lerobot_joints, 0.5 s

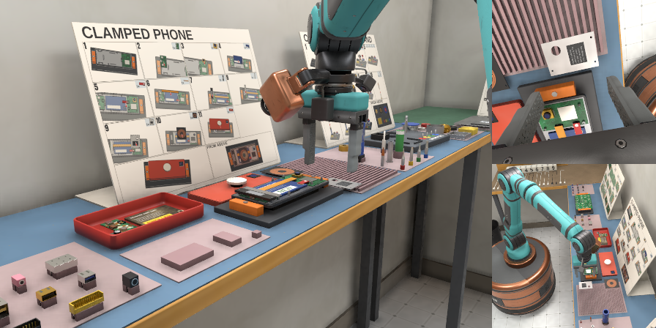R joints 61 17 89 0 74 -140, 430 -668 57, 1 0 -100, -98 20 0, 75. Camera 179 99 248, 47 -85 -24, -88 -48 -1
{"j1.pos": 61.2, "j2.pos": 17.4, "j3.pos": 88.9, "j4.pos": 0.4, "j5.pos": 73.6, "j6.pos": -139.7, "grip.pos": 68}

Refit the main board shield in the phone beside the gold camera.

{"j1.pos": 62.0, "j2.pos": 18.6, "j3.pos": 88.9, "j4.pos": 0.1, "j5.pos": 72.2, "j6.pos": -140.4, "grip.pos": 68}
